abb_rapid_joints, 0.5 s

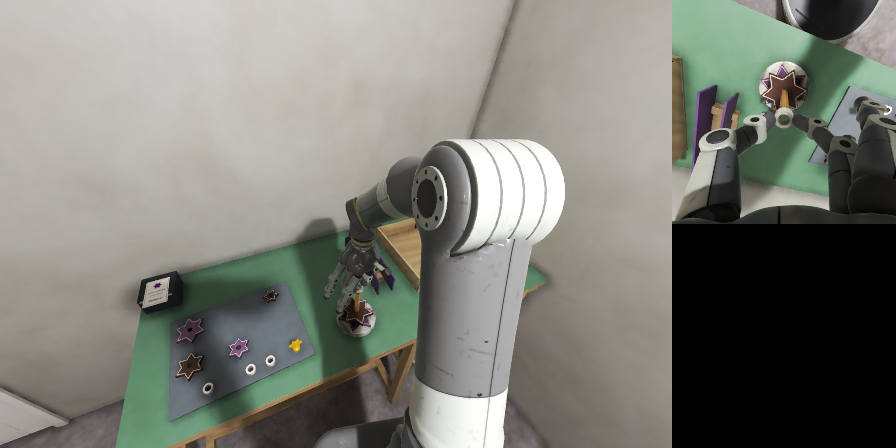R joints 10 18 11 117 -19 54 -130, 522 -1 195, 0 0 -100, -49 87 0, 21, tips 0 -23 176, 30 99 175, 0 21 178, -30 98 174. Torso joints 774. Base. Camera 24 144 854, 77 -11 -63, -15 -99 0
MoveAbsJ [9.9,17.6,11.2,116.8,-19.0,53.6,-129.7], vmax, fine, tool0;
g_MoveTo 21.3;
Set_thumb [0.0,-23.3,175.8];
Set_index [30.3,99.1,174.6];
Set_middle [0.0,21.3,177.8];
Set_ring [-30.3,98.0,174.3];
Set_torso [773.7];
Set_base [0.0,0.0,0.0];

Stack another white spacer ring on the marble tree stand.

MoveAbsJ [9.6,20.0,11.0,117.7,-18.7,49.7,-127.7], vmax, fine, tool0;
g_MoveTo 6.8;
Set_thumb [0.0,-19.4,173.9];
Set_index [30.3,98.7,174.8];
Set_middle [0.0,13.7,175.5];
Set_ring [-30.3,98.1,174.3];
Set_base [0.2,0.0,0.0];
